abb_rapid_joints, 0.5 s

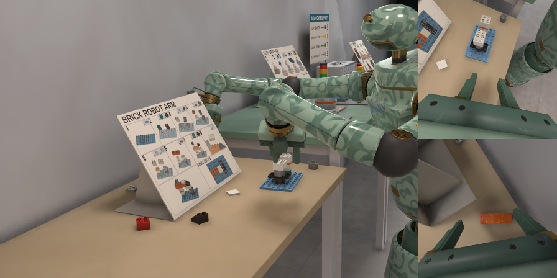R joints 103 37 -69 56 -117 90 -54, 759 -285 852, 34 34 -88, 69 -72 -1, 110. L joints 96 51 -63 103 -99 106 -90, 520 164 885, -18 -54 -82, -94 33 -2, 45. Torso joints 134. Base. Camera 708 1354 1230, 1 -97 -23, -100 0 -5
T_ROB_R: MoveAbsJ [103.4,37.1,-69.4,55.7,-116.7,89.6,-54.3], vmax, fine, tool0;
T_ROB_R: g_MoveTo 109.6;
T_ROB_L: MoveAbsJ [96.5,51.0,-63.3,103.3,-99.4,106.4,-89.7], vmax, fine, tool0;
T_ROB_L: g_MoveTo 45.3;
Set_torso [133.8];
Set_base [0.0,0.0,0.0];

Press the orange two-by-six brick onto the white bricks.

T_ROB_R: MoveAbsJ [99.9,33.9,-69.4,51.8,-120.1,82.8,-44.6], vmax, fine, tool0;
T_ROB_R: g_MoveTo 110.0;
T_ROB_L: MoveAbsJ [96.5,50.9,-63.4,103.2,-99.4,106.4,-89.8], vmax, fine, tool0;
Set_base [0.0,-0.2,0.0];
